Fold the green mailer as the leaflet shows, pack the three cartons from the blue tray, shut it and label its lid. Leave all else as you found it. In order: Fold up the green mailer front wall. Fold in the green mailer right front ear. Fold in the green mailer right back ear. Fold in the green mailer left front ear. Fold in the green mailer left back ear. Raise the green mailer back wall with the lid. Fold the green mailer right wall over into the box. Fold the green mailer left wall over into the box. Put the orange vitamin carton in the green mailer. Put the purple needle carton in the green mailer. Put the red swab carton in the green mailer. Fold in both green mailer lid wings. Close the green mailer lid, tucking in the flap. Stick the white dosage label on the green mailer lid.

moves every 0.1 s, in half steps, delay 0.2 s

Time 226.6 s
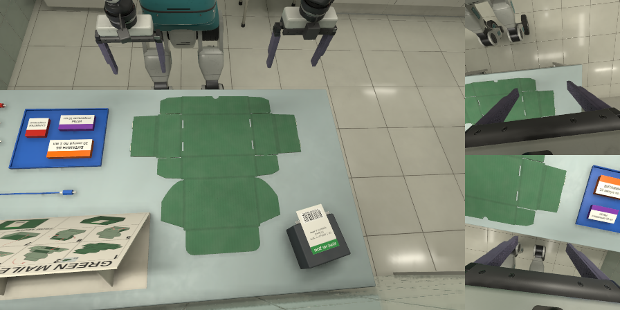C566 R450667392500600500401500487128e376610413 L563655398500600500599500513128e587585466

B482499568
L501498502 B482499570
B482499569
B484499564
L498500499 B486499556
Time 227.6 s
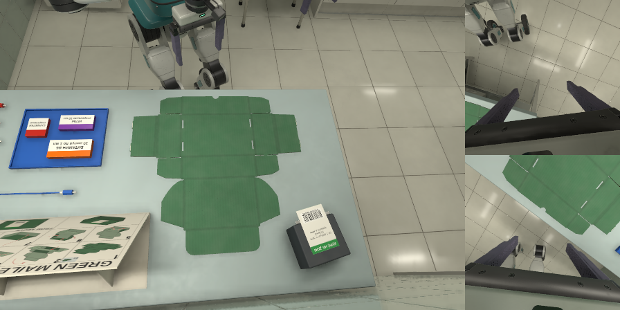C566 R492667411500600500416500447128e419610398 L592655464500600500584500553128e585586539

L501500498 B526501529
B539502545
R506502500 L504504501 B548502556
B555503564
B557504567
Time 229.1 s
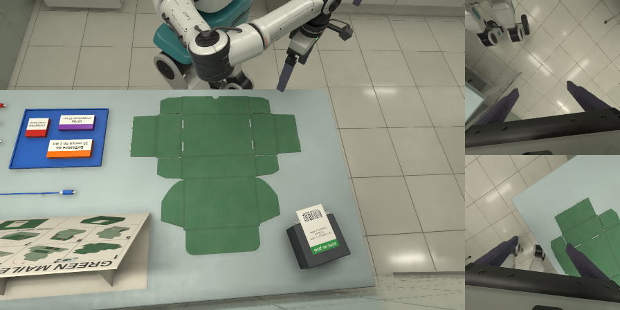C566 R563667394500600500441500419128e500610355 L636655480500600500559500581128e602586547

B500500454
R498500499 B501500445
R498500499 B501500438
L501500498 B500500433
B500500429
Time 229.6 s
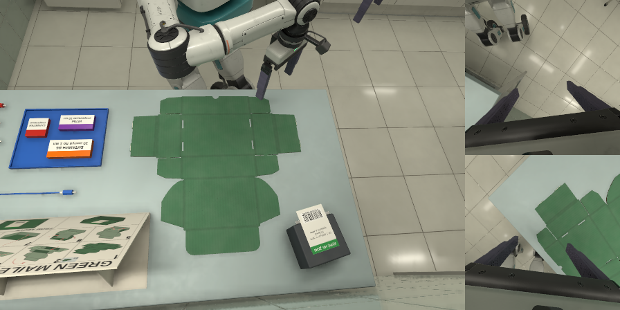C566 R545667382500600500427500432128e475610356 L634656453500600500573500568128e612585525

L498498499 B500500425
B500500423
B500500423
B500500424
B500500425
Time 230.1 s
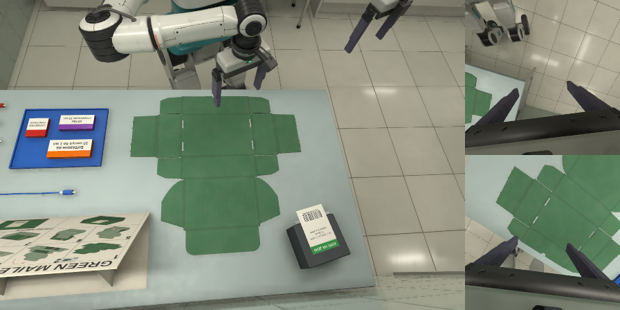C566 R515667372500600500410500456128e440610367 L620655414500600500590500544128e620585489

B500500429
B500500435
B500500441
B500500448
L502500501 B500500456
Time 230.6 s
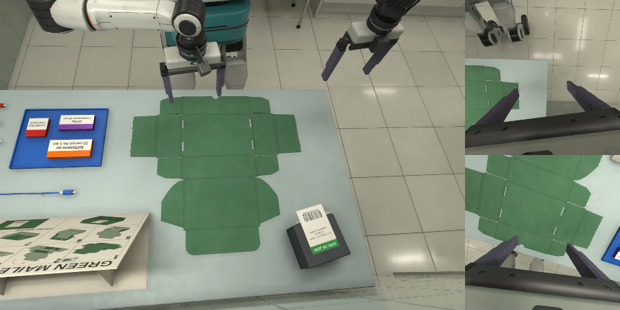C566 R485667371500600500402500481128e412610386 L598655384500600500598500519128e618585456

B500500465
R502500501 B500500474
L501500502 B500500485
R502500499 B500500495
hold
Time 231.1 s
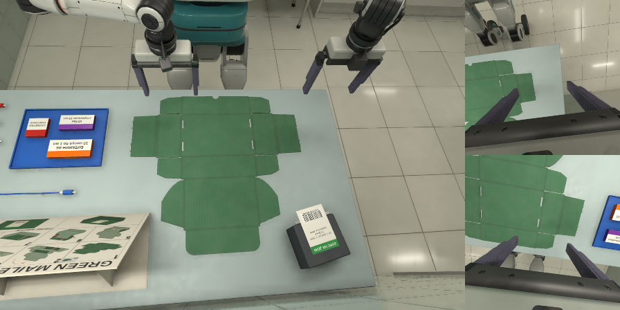C566 R472667373500600500400500493128e401610397 L586655372500600500600500507128e614585441

hold
L500500500
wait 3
L502500499
L507498498496498499500
L511496497492496498500
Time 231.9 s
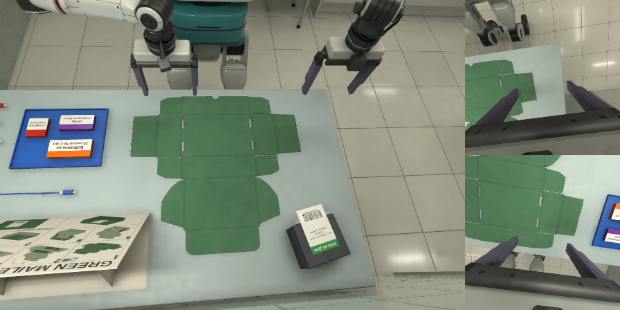C566 R472667373500600500400500493128e402610396 L586655372500600500600500507128e615585442

L516494494490494497500
L523492492488492497500
L528488490485490495500
L531486488481490494500
L533482487476490495500
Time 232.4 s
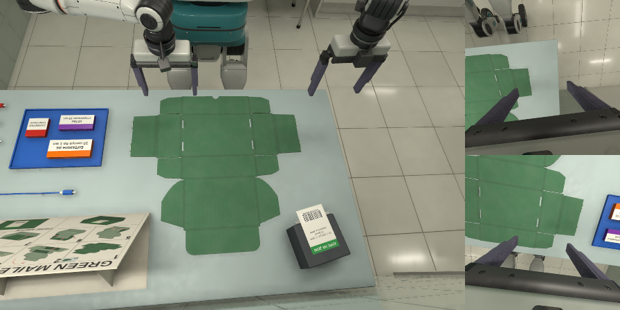C566 R472667373500600500400500493128e402610396 L591653370503599489599498514128e617586447

L534480485474488496500
L534478483472486496500e519512543
L531472480468488497500e520514546
L527468479463488499500e523524549
L521464477460488501500e523532549
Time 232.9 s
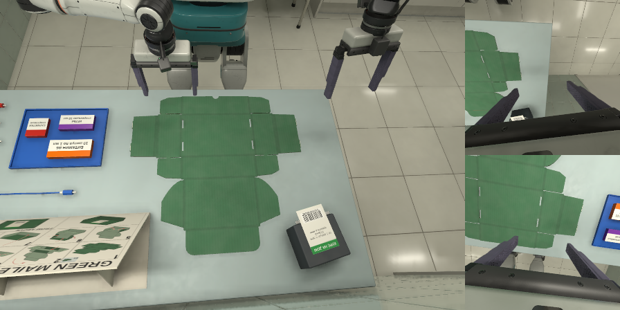C566 R472667373500600500400500493128e402610396 L600647366510593464597500525128e623590459

L514458475460490503500e523540542
L502450473457494506500e523546542
L489442474452498509500e522552540
L474432476449500510500e521560533
L459422477446504513500e519566527
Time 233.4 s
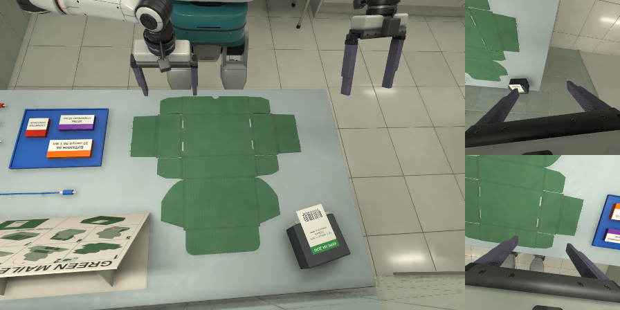C566 R472667373500600500400500493128e402610396 L602634359510571430594516530128e630602471

L445420475443512517500e518582516
L443434468445520517500e515594500
L455474453454526514500e510604488
L472518440465528506500e502616473
L480556434469526499500
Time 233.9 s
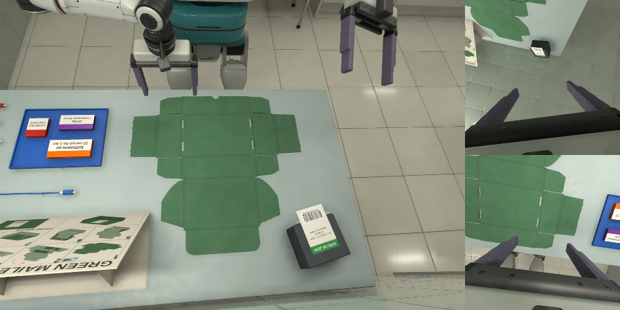C566 R472667373500600500400500493128e402610396 L589617350490529405592539502128e634624473

L469572435468526497500
L454584443467524492500
L438572448459522482500
L426534453448518466500
L418482461436512450500
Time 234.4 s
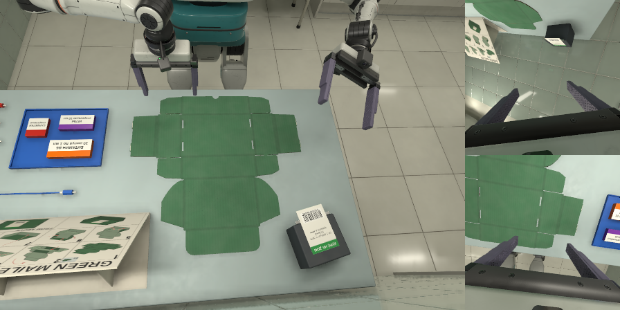C566 R472667373500600500400500493128e402610396 L578635333467498406591527468128e628655464

L412448472431508438500
L406438485428508433500
L394444498427510430500
L380458510427510430500
L370474522427512430500
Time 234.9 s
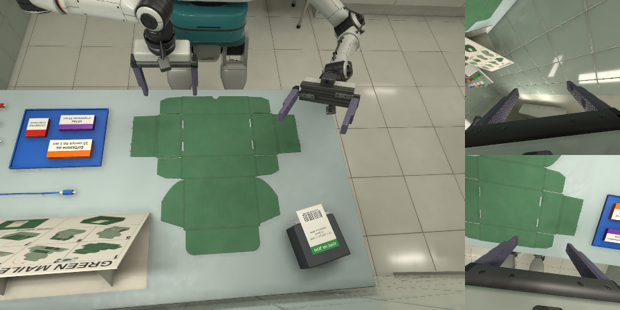C566 R472667373500600500400500493128e402610396 L551624327445465424579449466128e620662445

L367492534427516430500
L371510541427520430500e477460435
L378530545428522433500e477452437
L390548547430524433500e475450443
L408564544432526434500e475448449
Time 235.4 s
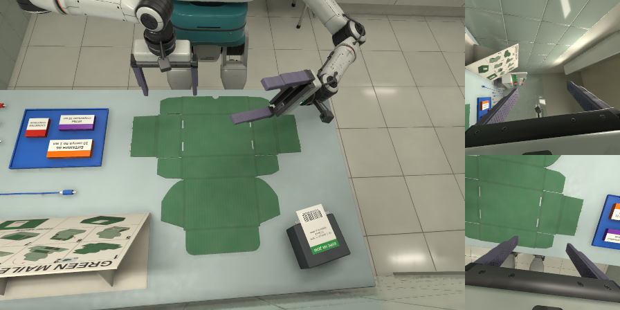C566 R472667373500600500400500493128e402610396 L514623337412472462525404514128e612654426

L430576540434528435500e476442453
L452586534438530436500e475442457
L474590526443530437500e474442461
L493588517449530439500e477442470
L514582508452530442500e478442475
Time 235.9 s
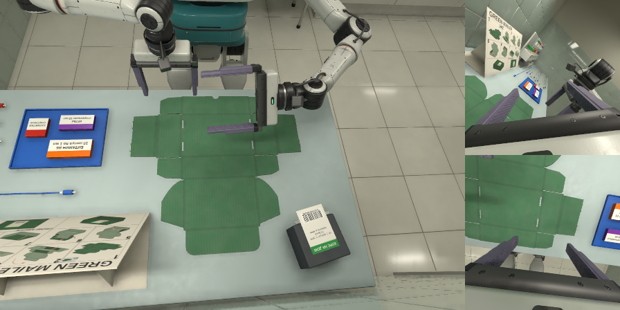C566 R472667373500600500400500493128e402610396 L497645347402519493482431570128e605639413

L532576499458530444500e476442476
L544566492464528446500e477446481
L551554488469524449500e479452486
L559542484474522455500e482450491
L561534483479520458500
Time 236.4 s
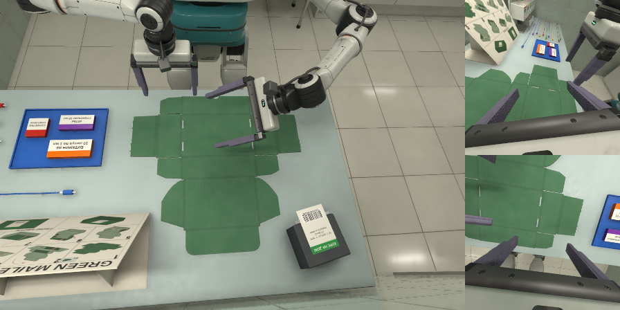C566 R472667373500600500400500493128e402610396 L506665346424565502480475595128e599625408

L559524482482516461500
L555516483485512466500
L548508485489510474500
L539504489492508479500
L529504492494506484500e494480500
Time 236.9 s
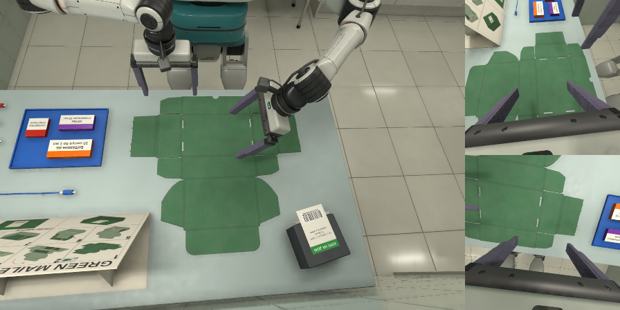C566 R472667373500600500400500493128e402610396 L522671342450587498490496599128e596616406

L519500493497504489500
hold
L502500501
L500500500498500499500
hold
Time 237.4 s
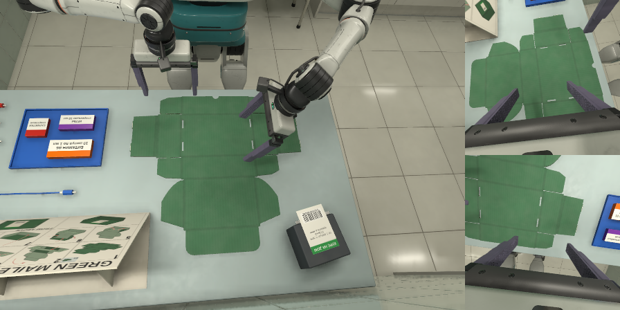C566 R472667373500600500400500493128e402610396 L527671340458591498493499600128e594613406

hold
R513504514500516500460 L473536498500500500462
R526508526500530500460 L452572498
R528512531500534500460 L463594499502500501500
R528512531500536500500 L484592499
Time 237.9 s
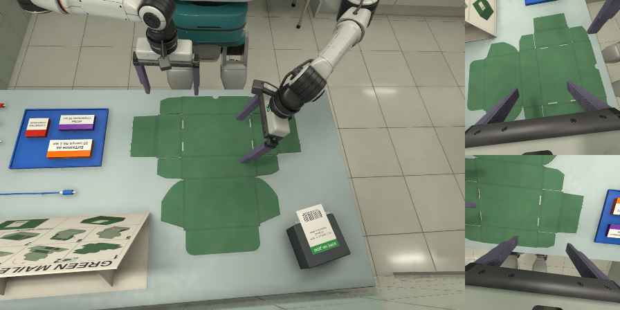C566 R475668376500600500400500505128e403610396 L521679340458591497493500600128e592616404

R528510531500536500460 L496566499
R528510531501534498460 L498534499
R528510531501534498460 L500520500
R526510531502536501460 L500518500
R529510529500536500460 L502516501500500500500
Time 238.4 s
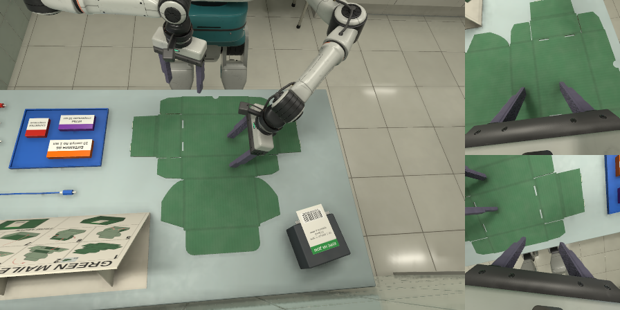C566 R483671385500600500407500538072e408608394 L519694340458591497493500600089e590624403

R529510527500534500460
R527512529501534498469e524488497
R527514529501536498500
R526518526502536501500
R524524524502534501500
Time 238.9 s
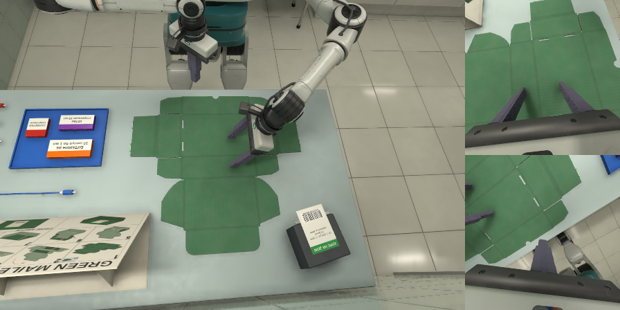C566 R490674393500600499426500567000e415606392 L519694340457590497493500600090e591624403

R520530518501534498500
R514536515501534498500
R510548509500532500500
R505554504500524500500
R502536501501514498500
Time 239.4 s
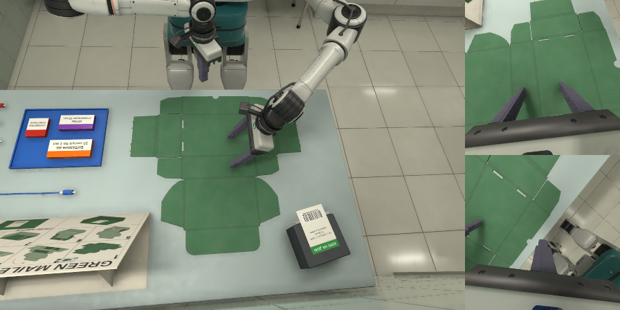C566 R495684398500600500451500587000e421608390 L519694340457590497493500600090e591624403

hold
R501500498500500500500
hold
hold
hold
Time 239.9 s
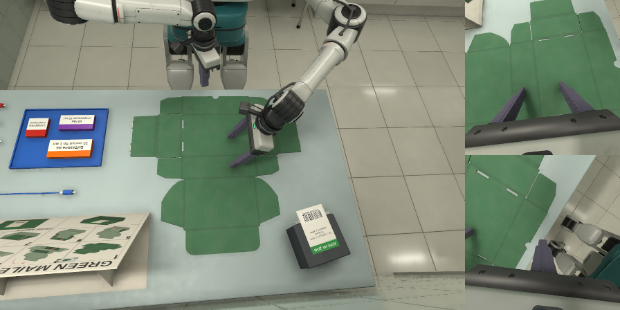C566 R496688399500600500456500590000e422610389 L519694340457590497493500600090e591624403

hold
hold
R501502496
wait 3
R501528490 L500522500
R501552484 L500526500
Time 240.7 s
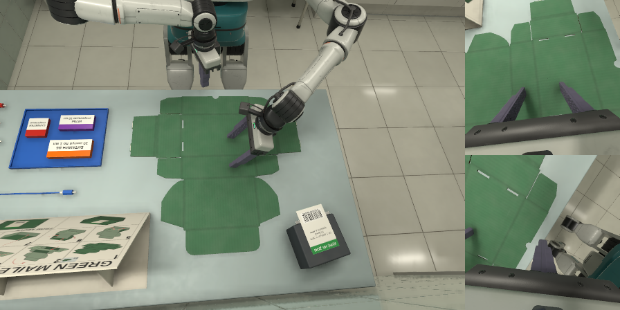C566 R496688398500600500456500590000e422610389 L519694340457590497493500600090e591624403

R501544488
R502522492
R501508490
R500506487
R499506481
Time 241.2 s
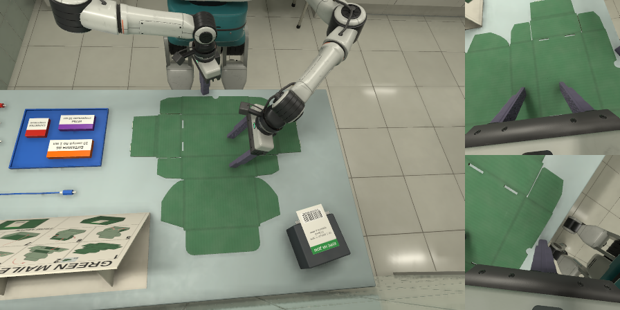C566 R496696396500600500456500590000e423615388 L519694340457590497493500600090e590624403

R500504479
R501496484
R501488484
R503478484
R503474484e499478504
